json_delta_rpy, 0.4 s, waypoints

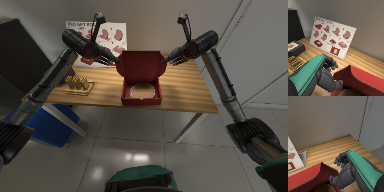R 611 -188 965, 40 55 -73, 71 -69 -14, 41, tips 15 19 124, 21 75 125, 4 75 125, -12 76 121, -27 78 110. L 632 68 965, 29 -62 -73, -83 -54 13, 42, tips 15 -18 125, 21 -75 126, 4 -75 125, -13 -76 121, -27 -77 109. Base. Camera 157 -10 1246, 63 -9 -77, -12 -99 2

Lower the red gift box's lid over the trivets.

{"right": {"position": {"x": -2.2, "y": -17.9, "z": 16.0}, "rotation": {"roll": -5.8, "pitch": -5.5, "yaw": 16.2}, "grip": 0.54, "thumb": {"thumb_x": 0.0, "thumb_y": -5.6, "thumb_z": 0.0}, "index": {"index_x": 0.0, "index_y": 5.6, "index_z": 0.0}, "middle": {"middle_x": 0.0, "middle_y": 5.5, "middle_z": 0.0}, "ring": {"ring_x": -0.1, "ring_y": 4.4, "ring_z": 0.1}, "little": {"little_x": 0.0, "little_y": 5.6, "little_z": 0.0}}, "left": {"position": {"x": 0.2, "y": 18.1, "z": 16.0}, "rotation": {"roll": 4.6, "pitch": -6.2, "yaw": -16.2}, "grip": 0.53, "thumb": {"thumb_x": 0.0, "thumb_y": 4.6, "thumb_z": 0.0}, "index": {"index_x": 0.0, "index_y": -4.9, "index_z": 0.0}, "middle": {"middle_x": 0.0, "middle_y": -4.8, "middle_z": 0.0}, "ring": {"ring_x": 0.1, "ring_y": -5.1, "ring_z": -0.1}, "little": {"little_x": -1.0, "little_y": -5.2, "little_z": 0.1}}, "base": {"forward": 0.2, "left": -0.4, "turn_left": 0.0}}
